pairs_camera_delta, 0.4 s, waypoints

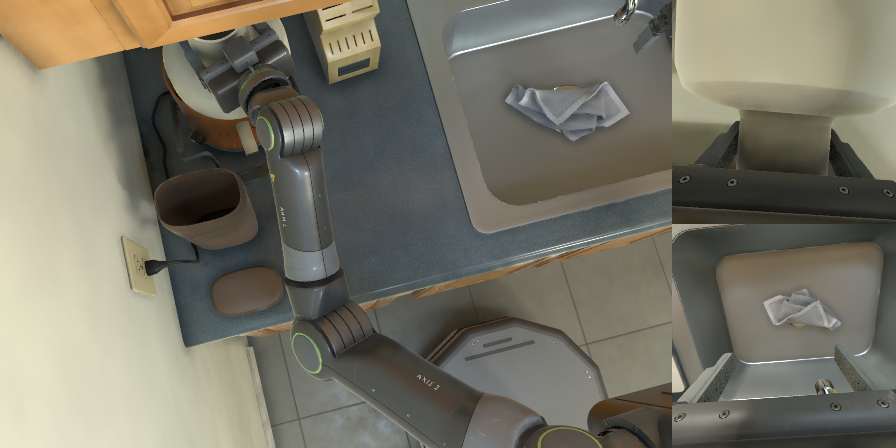R 556 -306 1124, 0 18 98, -97 24 -4, 110. L -163 -267 941, -51 -71 48, -84 54 -10, 86. Camera 2151, 0 -18 -98

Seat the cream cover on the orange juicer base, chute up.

R: position x=+0 y=+0 z=+0 rotation rx=+0.0 ry=-0.1 rz=+0.0 | L: position x=-29 y=-23 z=+33 rotation rx=+0.4 ry=-0.1 rz=-1.7 grip=-10
